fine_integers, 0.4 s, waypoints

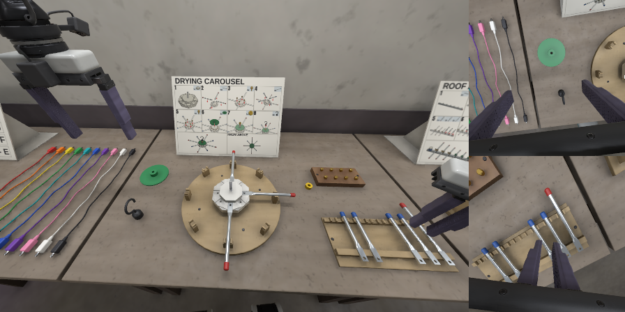R 273 -461 858, 0 1 -100, -72 -69 0, 19. L 492 289 1008, 0 0 -100, -11 -99 0, 128. Base. Camera 152 -6 1226, 73 -6 -68, -8 -100 0
27284,-46107,85819,-28873,12277,59,1942,49197,28921,100803,31360,-1777,-32,12800,0,0,0

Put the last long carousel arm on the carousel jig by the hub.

26766,-50750,84788,-30702,6804,52,1942,49196,28921,100789,31365,-1776,-37,12800,0,1,0
